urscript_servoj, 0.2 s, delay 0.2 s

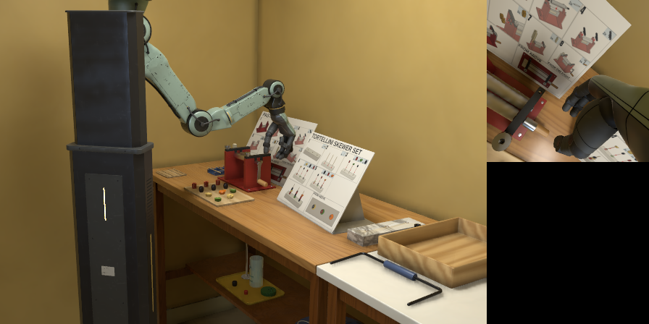R joints 51 30 86 0 -103 -4, 459 -434 1008, -29 30 -91, 62 -67 -41, 50, tips 19 22 148, 31 91 150, 8 91 150, -13 49 79. Torso joints 776. Base. Camera -1865 -843 1523, 95 22 -23, 23 -97 1
servoj([0.8828, 0.5198, 1.4925, 0.0038, -1.7931, -0.0627])
rq_move(144)
set_thumb([0.019, 0.022, 0.148])
set_index([0.031, 0.091, 0.150])
set_middle([0.008, 0.091, 0.150])
set_ring([-0.013, 0.049, 0.079])
set_torso([0.776])
set_base([0.000, 0.000, 0.0000])

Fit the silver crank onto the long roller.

servoj([0.8895, 0.4934, 1.5766, 0.0097, -1.8005, -0.0668])
set_thumb([0.019, 0.021, 0.148])
